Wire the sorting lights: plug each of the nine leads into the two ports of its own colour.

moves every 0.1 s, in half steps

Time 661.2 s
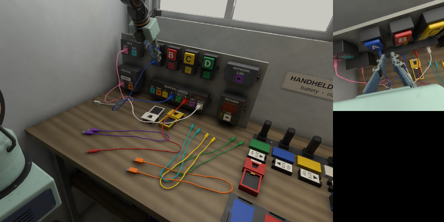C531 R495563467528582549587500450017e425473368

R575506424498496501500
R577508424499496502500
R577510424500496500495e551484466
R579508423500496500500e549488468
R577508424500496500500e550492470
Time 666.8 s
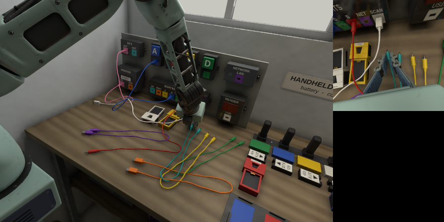C531 R538622423521582554593500464011e486493351

R486482479
R482466478
R479448485500502500500
R479430497
R477420514500502500500
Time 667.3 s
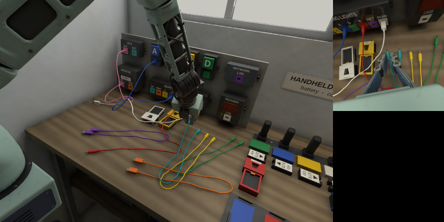C531 R533610419521582554593500463011e479482347

R476420527500504500500
R463430541500504500500
R449444549500504500500
R434460555500506500500
R424476556500506500500
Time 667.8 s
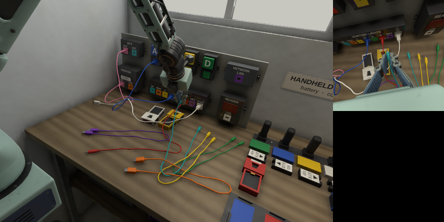C531 R521593430524582553591500460011e462472351

R417486560500506500500
R415492562
R417500562500504500500
R418508563500504500500
R420514563502504499500
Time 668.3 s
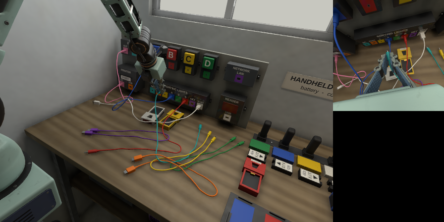C531 R499592447526582552590499456011e445471361

R423520562502504499500
R436526563500504500500
R450534561500502500500
R467540556
R485540552
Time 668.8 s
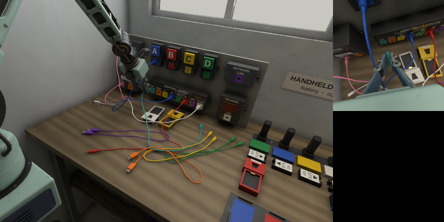C531 R483600463528582551588499453011e430480376

R495534545
R501528535
R506518521
R505508511
R503502505
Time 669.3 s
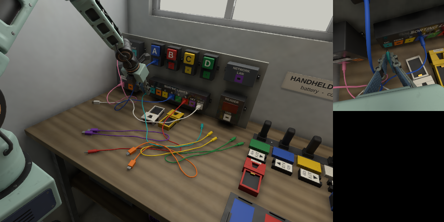C531 R484607471527581551588500453011e429488383

R501502502500502500500
hold
hold
hold
R502500499
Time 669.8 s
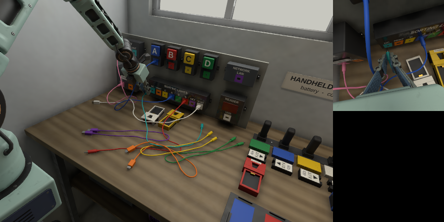C531 R484607471528581551588500453011e429489383

R504502501499502502500
R509502504497504503500e465520518
R508498506495504503500e454526521
R506496509496504501500
R506498509
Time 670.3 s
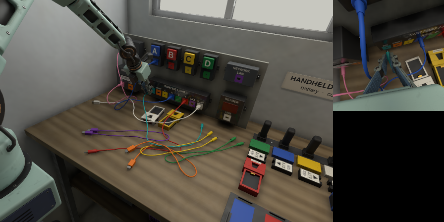C531 R486607473527584548587500450011e422494387

R506500509
R507500511
R507500511
R506500509
R507498512
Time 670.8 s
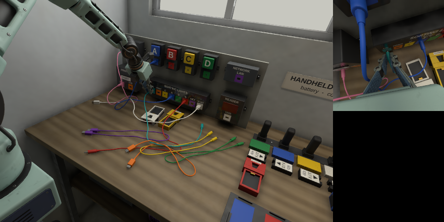C531 R487607474527584547587500450011e421496388

R509498516503500497500
R511498520
R511496520
R513496524505500497500
R513496525
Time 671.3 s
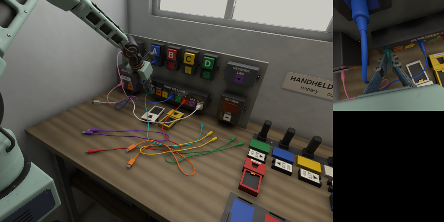C531 R488607476528583547587499450011e421498389

R513494525
R516494529507500496500
R517492533509500495500
R519492532509500495500
R517492531
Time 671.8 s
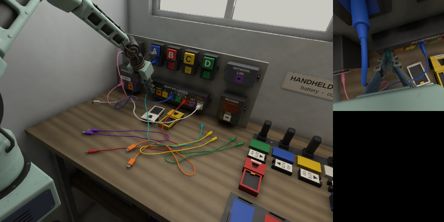C531 R489607477528583548586500450011e422499390

R501504502500500500500
hold
hold
hold
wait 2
R500502500
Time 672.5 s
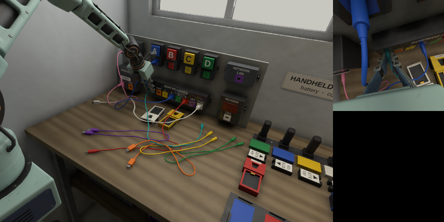C531 R489607477528583548586500449011e422498389

hold
hold
hold
R500502500500500500511
hold
hold
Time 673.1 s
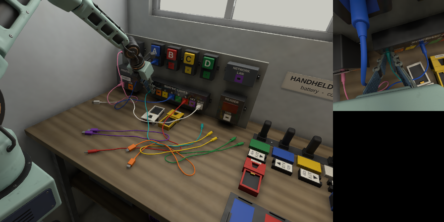C531 R488607477528583548586500450022e422498389

hold
hold
R499496498
R496490493
R489476482
R482462470502500499500
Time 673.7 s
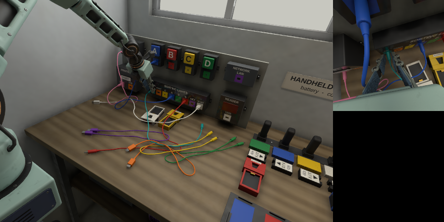C531 R487605475528583548586500450022e421495387

R474446455505500497500
R466432443507500496500
R464426437509500495500
R466424435509500494500
R479428435509502494500
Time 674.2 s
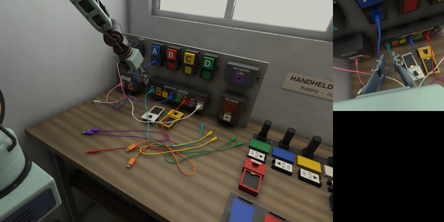C531 R479586460532578554586500450022e421472367

R494440439509502495500
R526458443507502496500
R554468448507504496500
R574480453505506497503
R591486455505506497503
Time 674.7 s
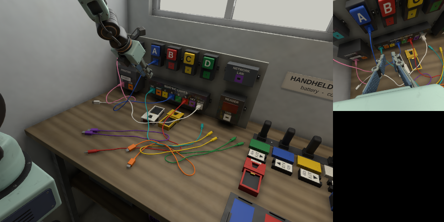C531 R487574445537572559585500447024e436461348

R601490452505508497500
R604488454505508497500
R600488455505506497500
R600490455505508497500
R603490452505508497500
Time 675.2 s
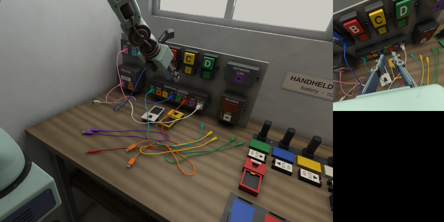C531 R515571432544567560581500441025e453462337

R602490454505508497500
R603488452505508497503
R600490455505508497500
R600492455503508497500
R590500457503506497500
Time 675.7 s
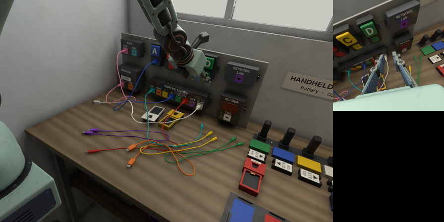C531 R542568420550564559576500436028e467466326

R574514466500506500500
R557534472497506503500
R535556484491506506500
R516574491488506509500
R502586499485504512500
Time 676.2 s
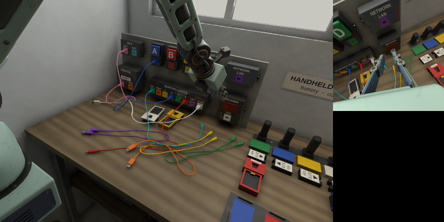C531 R555580413549569553573500432028e477473329

R499590498485504514500
R499590498485504514500
R499588498487504512500
R498580501490502509500
R498570499491502506500
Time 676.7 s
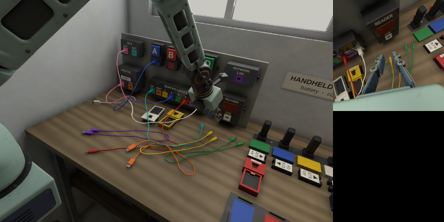C531 R555604413541580543571500430028e483483343

R499552498495502503500
R498532501
R499516498
hold
R500500500
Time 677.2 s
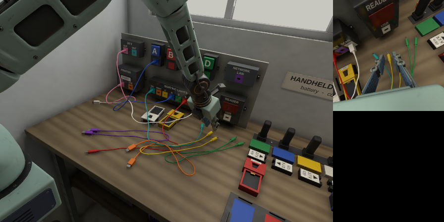C531 R555612413541582541571500429028e485488346

hold
hold
R499516502
R499530502
R499536504
R501534502
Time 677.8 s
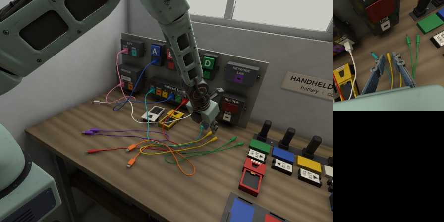C531 R555617414541582541571500429028e487491347

R498530501
R500520500
R500512500
hold
hold
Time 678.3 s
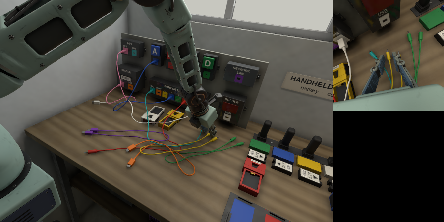C531 R555622414541582541571500429028e489494348

R500506500499500502490
R500506500499500502490
R500506500500500500490
R496506501500500500481
hold
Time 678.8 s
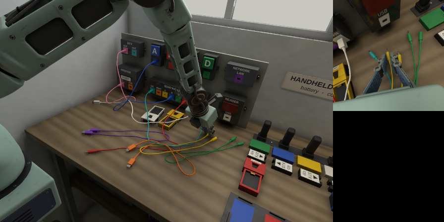C531 R555622414541582540571500429012e489494348

R499504498
hold
hold
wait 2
R498494499
R495482497
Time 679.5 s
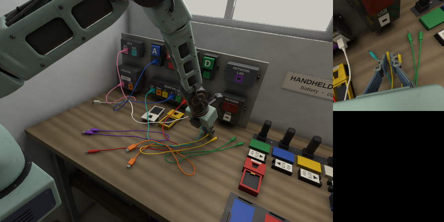C531 R555622414540582540571500429011e489494348

R491460496500498500500
R482442496
R472424497500494500500
R463416500500492500500
R451420509501492502500
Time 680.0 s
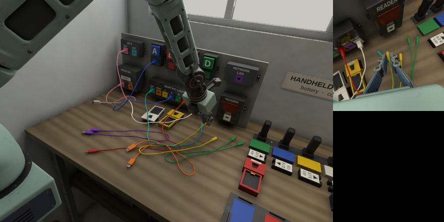C531 R549605413539582542573500432011e481481343

R438432523499490502500
R427450538498490501500
R420466550500490500500
R416478558500490500500
R413484563500488500500
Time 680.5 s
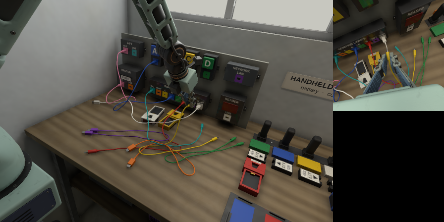C531 R529592424535582545579500439011e465471346

R414494565500488500500
R418504563500490500500
R418512565501490502500
R421520567501490502500
R435528565500492500500
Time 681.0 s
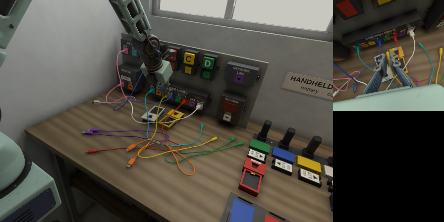C531 R506594442529582548585501447011e453472358

R451536563500494500500
R467542563
R486542556
R496536547
R504528536
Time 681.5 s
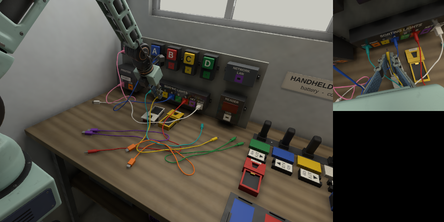C531 R499604457528583549586500450011e449482372

R506518523
R505510511
R503504503
hold
hold
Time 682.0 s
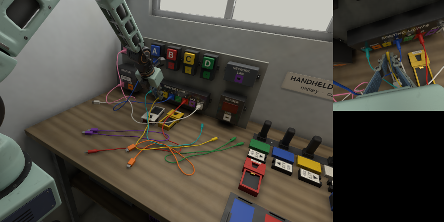C531 R500607461528582549586501450011e450485375

hold
R505498503
R508498506
R510498506
R508500506
R506500509
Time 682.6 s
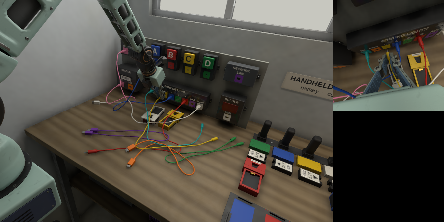C531 R502607462528582549586501450011e451486375

R505500511
R505500509
R506500509
R507498511
R507498511501500498500
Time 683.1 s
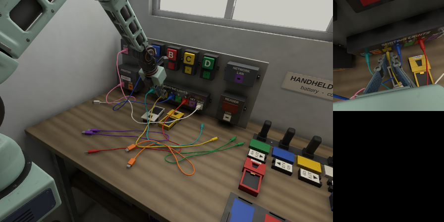C531 R503607464528583549586501450011e451487376

R507498512
R507496512
R508496514504500499500
R511496518
R511494518505500497500
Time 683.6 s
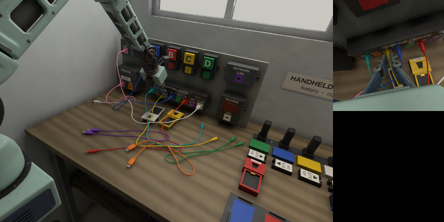C531 R504607466528582549586500450011e451489377

R511494520505500497500
R512492522507500496500
R515492525
R518490530509500495500
R519490534
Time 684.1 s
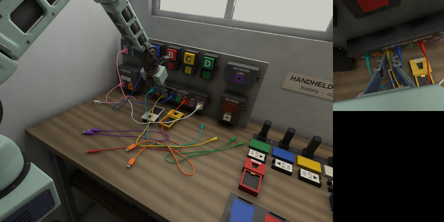C531 R505607467528582549586501450012e452489378

R519490532509500494500
R515490525
R501504502500500500500
hold
hold
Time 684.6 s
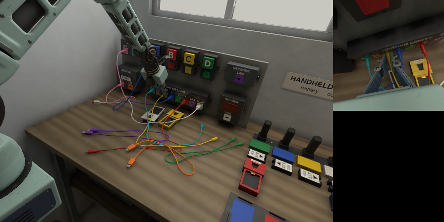C531 R505607468529582549586500449011e451489378

hold
hold
hold
R500502500
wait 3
R500502500500500500511
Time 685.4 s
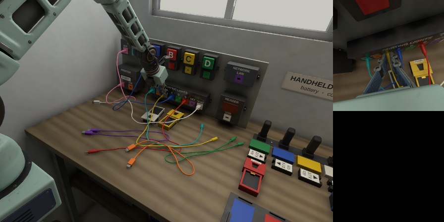C531 R505607468529582550586500449011e452489378

hold
hold
hold
R500496500
R497490495
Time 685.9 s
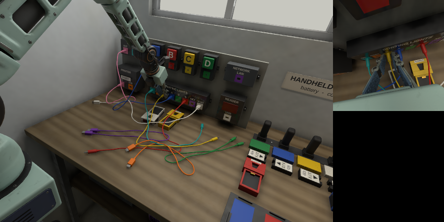C531 R505607467529582550586500449022e451489378

R491482484
R484468471498500501500
R476450457
R467436445
R463428438
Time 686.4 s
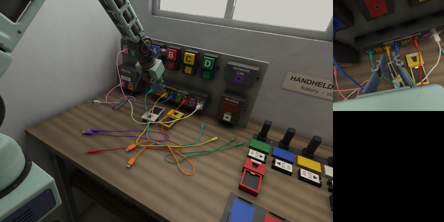C531 R499596458529582549586500449022e446478369

R463424433
R472428433
R489436437498502501500
R515448440498506501500
R548464448500510500500
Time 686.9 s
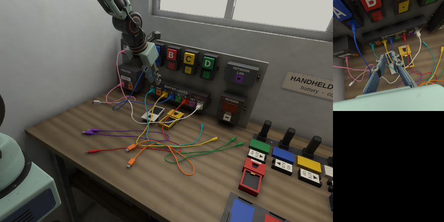C531 R495578441530582549585500448022e438463351

R575476449500514500500
R591484455499514502500
R600488457498514501503
R602490456500516500500
R602490454500516500500
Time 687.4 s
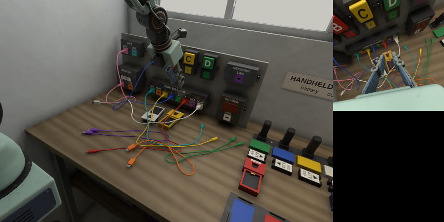C531 R519573428536582544577501437025e446463345

R600488457500516500500
R602490456499516498500
R602490456499516498500
R600490455500516500500
R600488455500516500503
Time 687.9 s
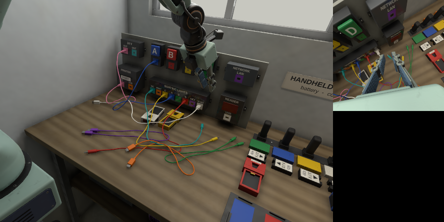C531 R547570415541583538567501426025e457466345

R602488456499516498500
R602488456501516498500
R600492457501516498500
R592498459500514500500
R578512467500514500500
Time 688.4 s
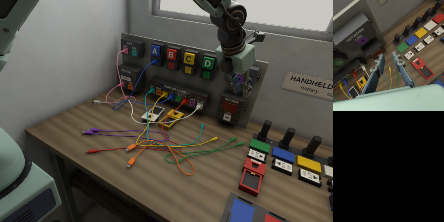C531 R574568403546583532556501417028e469474346

R557534474499512498500
R535554484499510498500
R517572493501510498500
R506584498501508498500
R500592500499508498500
